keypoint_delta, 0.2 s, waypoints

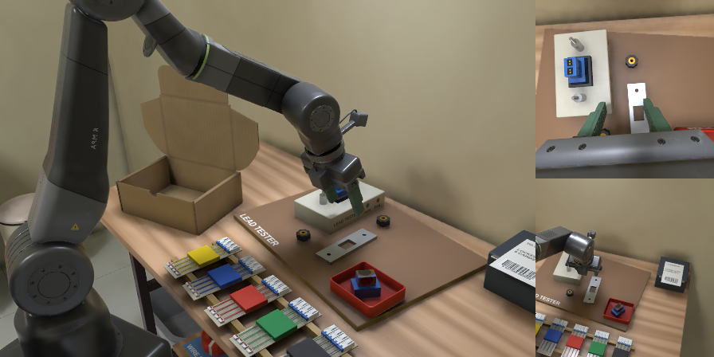R 125 477 873, 30 92 25, 64 1 -77, 57. Camera 573, -2 43 90, 100 5 0

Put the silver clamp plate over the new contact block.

R499539466498503496498501496
